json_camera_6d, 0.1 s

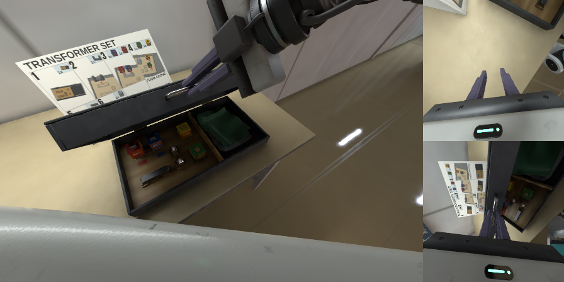R -41 -111 293, -63 13 76, 39 91 16, 10. L -492 97 285, 0 58 81, 88 38 -27, 40. Base. Head 6 54. Camera 1267, 0 -58 -81
{"right": {"position": [-0.041, -0.111, 0.293], "rotation": [0.674, -0.394, 0.625, 0.385, 0.909, 0.158], "gripper": 0.010}, "left": {"position": [-0.492, 0.097, 0.285], "rotation": [0.470, -0.717, 0.515, 0.883, 0.383, -0.272], "gripper": 0.040}, "base": [0.000, 0.000, 0.000], "head": [0.100, 0.950]}

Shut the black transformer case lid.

{"right": {"position": [-0.030, -0.083, 0.298], "rotation": [0.675, -0.385, 0.629, 0.391, 0.910, 0.136], "gripper": 0.007}, "left": {"position": [-0.492, 0.097, 0.285], "rotation": [0.470, -0.717, 0.515, 0.883, 0.384, -0.271], "gripper": 0.040}, "base": [0.000, 0.000, 0.000], "head": [0.100, 0.950]}
